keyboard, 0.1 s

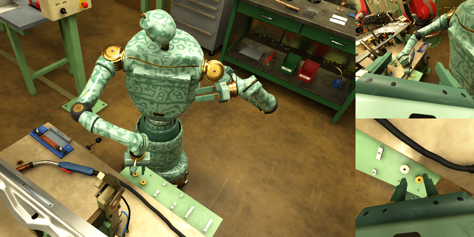R -72 1086 719, 0 100 -4, -99 -1 -13, 41. L 161 695 847, -96 29 -3, 10 41 91, 110. Base. Camera 1824, 8 70 71, 99 -11 0

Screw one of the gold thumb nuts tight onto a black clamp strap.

R> d6 f12 s2 e1 x1
